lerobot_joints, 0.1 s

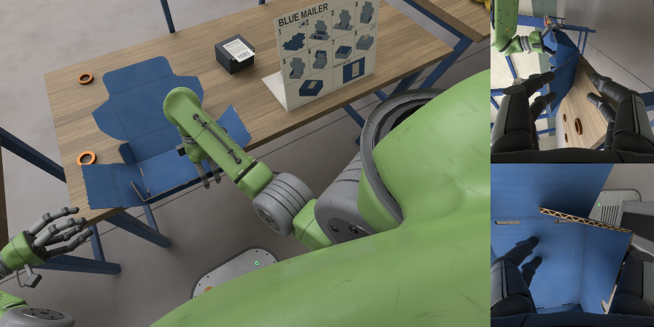R joints -17 -21 78 48 62 -147 -103, 434 -76 825, -13 1 -99, -99 1 13, 103, tips 19 -59 147, 18 60 147, -18 60 147, -18 -61 146. L joints 48 -12 79 10 136 -163 -40, 418 277 871, 21 -93 -29, -11 27 -96, 53, tips 19 34 147, 18 -35 147, -18 -34 146, -18 33 146. Torso joints 661. Base. Camera 86 -29 1488, 40 -22 -89, -48 -88 0
{"right_j1.pos": -16.9, "right_j2.pos": -20.9, "right_j3.pos": 78.3, "right_j4.pos": 47.6, "right_j5.pos": 62.2, "right_j6.pos": -146.6, "right_j7.pos": -102.6, "right_grip.pos": 82, "right_thumb_x.pos": 18.6, "right_thumb_y.pos": -59.1, "right_thumb_z.pos": 146.7, "right_index_x.pos": 18.4, "right_index_y.pos": 59.9, "right_index_z.pos": 146.5, "right_middle_x.pos": -18.4, "right_middle_y.pos": 60.1, "right_middle_z.pos": 146.5, "right_ring_x.pos": -18.4, "right_ring_y.pos": -60.8, "right_ring_z.pos": 146.5, "left_j1.pos": 47.6, "left_j2.pos": -11.9, "left_j3.pos": 78.5, "left_j4.pos": 10.2, "left_j5.pos": 135.8, "left_j6.pos": -162.8, "left_j7.pos": -39.7, "left_grip.pos": 42, "left_thumb_x.pos": 18.6, "left_thumb_y.pos": 34.3, "left_thumb_z.pos": 146.5, "left_index_x.pos": 18.4, "left_index_y.pos": -34.5, "left_index_z.pos": 146.7, "left_middle_x.pos": -18.4, "left_middle_y.pos": -33.9, "left_middle_z.pos": 146.3, "left_ring_x.pos": -18.4, "left_ring_y.pos": 33.5, "left_ring_z.pos": 146.4, "t1.pos": 661.2, "forward.pos": 0.0, "left.pos": 0.0, "turn_left.pos": 0.0}

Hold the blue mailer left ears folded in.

{"right_j1.pos": -16.5, "right_j2.pos": -18.6, "right_j3.pos": 77.2, "right_j4.pos": 43.2, "right_j5.pos": 63.8, "right_j6.pos": -147.9, "right_j7.pos": -102.2, "right_grip.pos": 82, "right_thumb_x.pos": 18.5, "right_thumb_y.pos": -60.0, "right_thumb_z.pos": 146.8, "right_index_x.pos": 18.4, "right_index_y.pos": 59.1, "right_index_z.pos": 147.4, "right_middle_x.pos": -18.4, "right_middle_y.pos": 60.0, "right_middle_z.pos": 146.6, "right_ring_x.pos": -18.4, "right_ring_y.pos": -42.0, "right_ring_z.pos": 149.5, "left_j1.pos": 37.9, "left_j2.pos": -7.8, "left_j3.pos": 85.6, "left_j4.pos": 12.0, "left_j5.pos": 128.3, "left_j6.pos": -161.2, "left_j7.pos": -32.2, "left_grip.pos": 42, "left_thumb_x.pos": 18.0, "left_thumb_y.pos": 33.6, "left_thumb_z.pos": 146.5, "left_index_x.pos": 18.4, "left_index_y.pos": -35.0, "left_index_z.pos": 146.5, "left_middle_x.pos": -18.4, "left_middle_y.pos": -34.1, "left_middle_z.pos": 146.1, "left_ring_x.pos": -18.4, "left_ring_y.pos": 33.9, "left_ring_z.pos": 146.4, "t1.pos": 660.3, "forward.pos": 0.0, "left.pos": 0.0, "turn_left.pos": 0.0}
